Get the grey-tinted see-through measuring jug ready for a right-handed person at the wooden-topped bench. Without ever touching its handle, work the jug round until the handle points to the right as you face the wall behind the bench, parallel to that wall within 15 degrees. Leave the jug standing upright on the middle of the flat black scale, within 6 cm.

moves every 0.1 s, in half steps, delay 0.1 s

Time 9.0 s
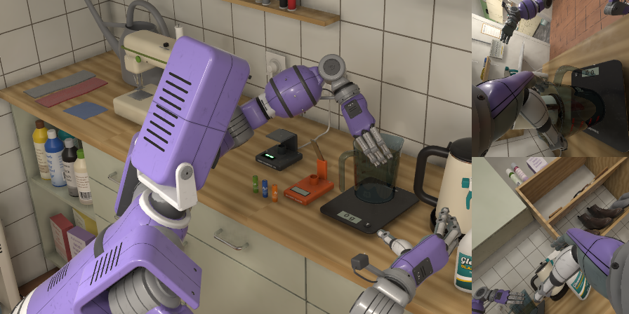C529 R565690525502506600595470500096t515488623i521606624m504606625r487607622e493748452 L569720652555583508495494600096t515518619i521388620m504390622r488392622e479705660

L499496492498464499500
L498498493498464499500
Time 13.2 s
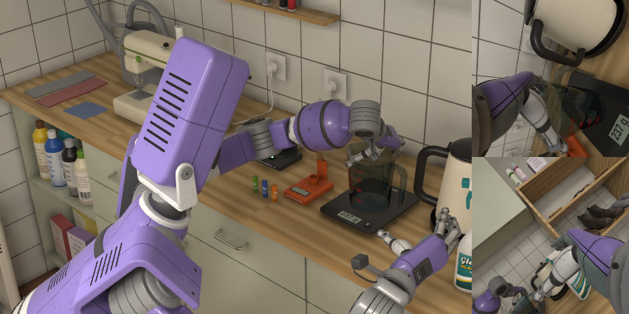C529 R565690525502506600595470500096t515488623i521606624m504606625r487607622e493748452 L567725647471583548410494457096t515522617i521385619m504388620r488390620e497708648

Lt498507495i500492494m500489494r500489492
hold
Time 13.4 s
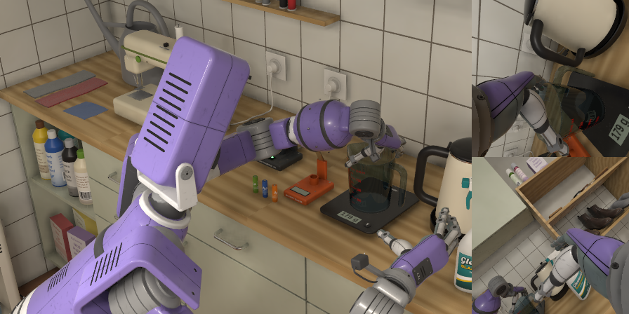C529 R565690525502506600595470500096t515488623i521606624m504606625r487607622e493748452 L567725647471583548410494457096t515529614i521380615m504382617r488386617e497708648

Lt500501499r500492494
L501490498
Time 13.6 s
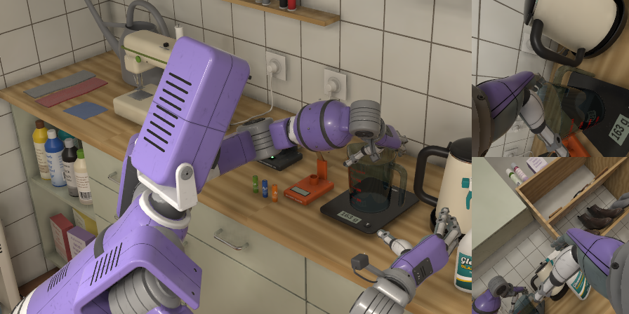C529 R565690525502506600595470500096t515488623i521606624m504606625r487607622e493748452 L567725647471583548410494457096t513530612i521377613m504377614r488379613e497708648

L502474494
L503452487e512472492
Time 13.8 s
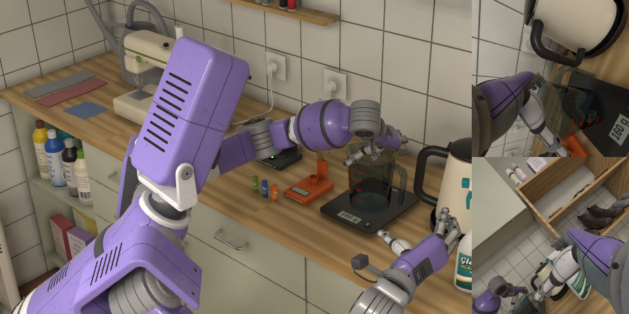C529 R565690525502506600595470500096t515488623i521606624m504606625r487607622e493748452 L567724647471583548410494457096t514530612i521377612m504377614r487376610e498707648

L501434483e511450493
L492422481500506500500e503432500
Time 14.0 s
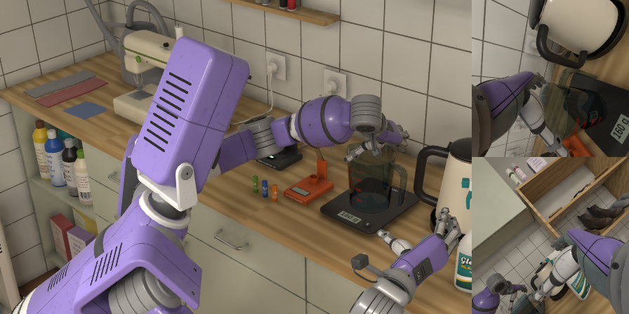C529 R565690525502506600595470500096t515488623i521606624m504606625r487607622e493748452 L567719646471583548410494457096t515531612i521377612m504376614r487376610e499705647

L482418481500516500500e486432512
L469420481498524499500e475448521
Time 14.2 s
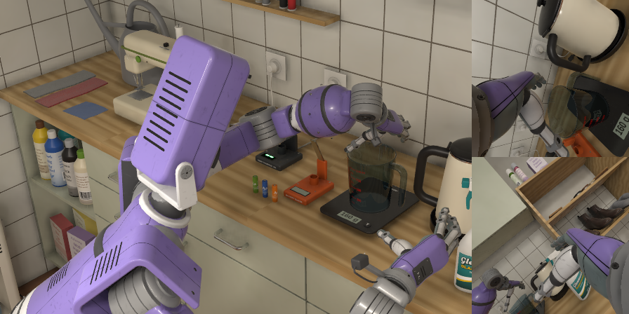C529 R565690525502506600595470500096t515488623i521606624m504606625r487607622e493748452 L567711644472583549409494459096t515531612i521377612m504376614r487376610e500698647

L458432482498530499500e466466524
L448446484500532500500e455474531
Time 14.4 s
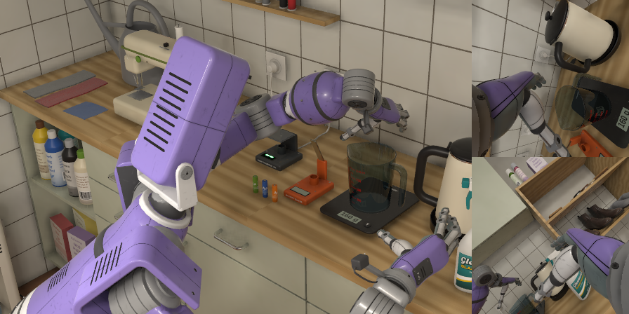C529 R565690525502506600595470500096t515488623i521606624m504606625r487607622e493748452 L564702642477583551406494467096t515531612i521377612m504376614r487375610e497692649

L443460488500528500500e449472531
L443472491500520500500e450470527
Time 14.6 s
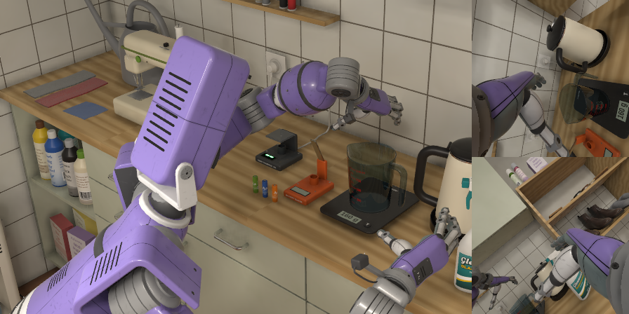C529 R565690525502506600595470500096t515488623i521606624m504606625r487607622e493748452 L559696640484583554403495478096t515531612i521377612m504376614r488375610e493689652

L452484493499510502500e461480520
L468492495e476486511
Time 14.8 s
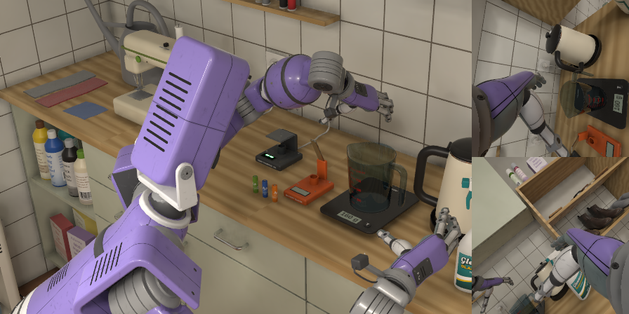C529 R565690525502506600595470500096t515488623i521606624m504606625r487607622e493748452 L553693639488583555401495487096t515531612i521377612m504376614r488375610e487686655

hold
L497500500
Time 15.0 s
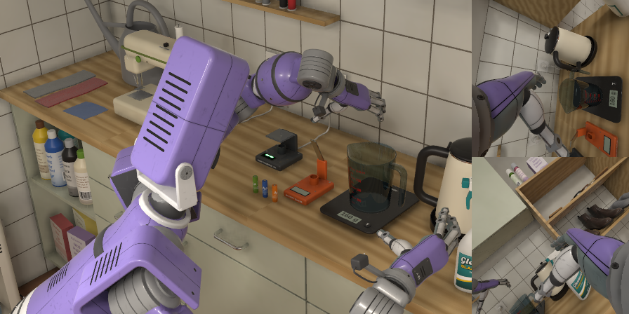C529 R565690525502506600595470500096t515488623i521606624m504606625r487607622e493748452 L549692638489583555401495488096t515531612i521377612m504376614r488375610e484684656

hold
hold
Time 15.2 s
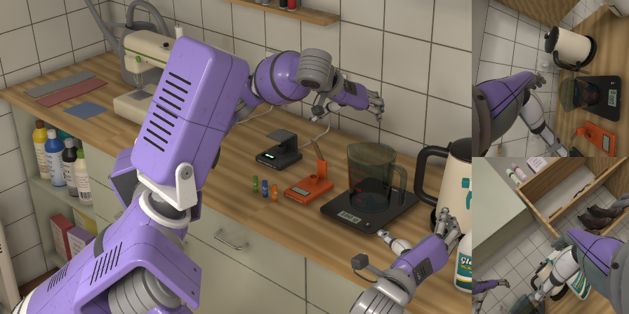C529 R565690525502506600595470500096t515488623i521606624m504606625r487607622e493748452 L548692638488583555401494488096t515531612i521377612m504376614r488375610e484684656

hold
hold
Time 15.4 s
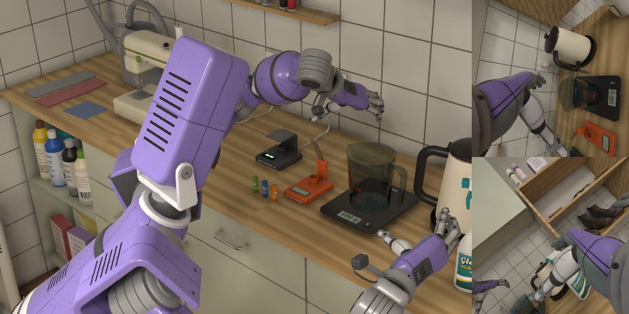C529 R565690525502506600595470500096t515488623i521606624m504606625r487607622e493748452 L548692638488583555401494488096t515531612i521377612m504376614r488375610e484684656

hold
hold
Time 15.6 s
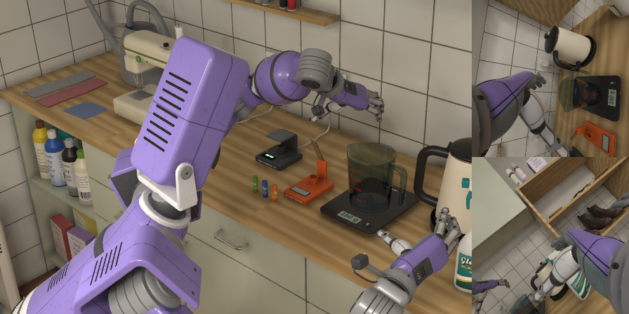C529 R565690525502506600595470500096t515488623i521606624m504606625r487607622e493748452 L548692638488583555401494488096t515531612i521377612m504376614r488375610e484684656

hold
hold
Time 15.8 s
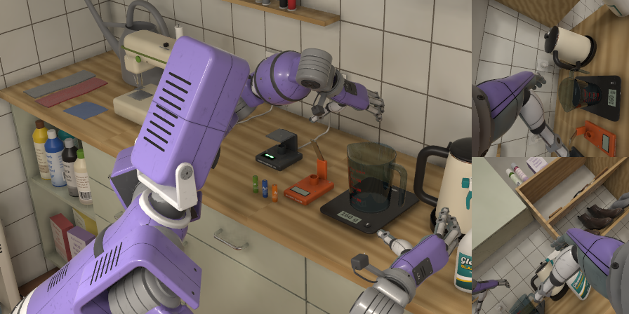C529 R565690525502506600595470500096t515488623i521606624m504606625r487607622e493748452 L548692638488583555401494488096t515531612i521377612m504376614r488375610e484684656

done
